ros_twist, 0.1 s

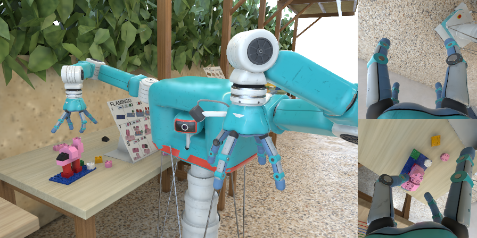R 380 -343 184, 1 0 -100, -19 98 -1, 49, tips 0 -31 123, 93 0 111, 0 31 123, -96 0 109. L 403 431 274, 0 0 -100, 0 -100 0, 126, tips 0 73 123, 73 0 123, 0 -73 123, -73 0 123. Base. Camera 811 675 482, -68 -69 -24, -71 70 1

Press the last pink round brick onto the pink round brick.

right_twist: {linear: {x: -0.004, y: 0.003, z: 0.028}, angular: {x: 0.00, y: 0.00, z: 0.65}}
right_gripper: {position: 0.048}
right_thumb: {thumb_x: 0.000, thumb_y: 0.000, thumb_z: 0.000}
right_index: {index_x: 0.010, index_y: 0.000, index_z: -0.014}
right_middle: {middle_x: 0.000, middle_y: 0.000, middle_z: 0.000}
right_ring: {ring_x: 0.000, ring_y: 0.000, ring_z: 0.000}
left_twist: {linear: {x: 0.000, y: 0.000, z: 0.000}, angular: {x: 0.00, y: 0.00, z: 0.00}}
left_gripper: {position: 0.126}
left_thumb: {thumb_x: 0.000, thumb_y: 0.000, thumb_z: 0.000}
left_index: {index_x: 0.000, index_y: 0.000, index_z: 0.000}
left_middle: {middle_x: 0.000, middle_y: 0.000, middle_z: 0.000}
left_ring: {ring_x: 0.000, ring_y: 0.000, ring_z: 0.000}
cmd_vel: {linear: {x: 0.000, y: 0.000}, angular: {z: 0.00}}
